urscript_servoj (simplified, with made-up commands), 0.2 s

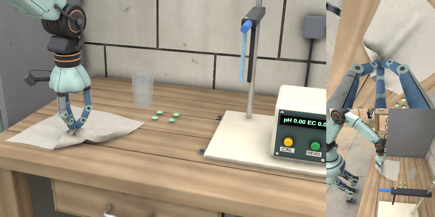R joints 12 25 93 3 52 -10, 496 -107 49, 1 0 -100, 100 -5 1, 0, tips 0 -7 147, 6 5 147, -7 4 148. Torso joints 232. Camera -298 -609 463, 88 30 -38, 32 -95 0
servoj([0.2085, 0.4380, 1.6273, 0.0442, 0.9063, -0.1825])
rq_move(255)
set_thumb([0.000, -0.007, 0.147])
set_index([0.006, 0.005, 0.147])
set_middle([-0.007, 0.004, 0.148])
set_torso([0.232])

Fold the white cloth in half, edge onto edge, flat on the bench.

servoj([0.1946, 0.4789, 1.5452, 0.0457, 0.9403, -0.0128])
rq_move(196)
set_thumb([0.000, 0.017, 0.130])
set_index([-0.024, -0.014, 0.121])
set_middle([0.024, -0.014, 0.120])
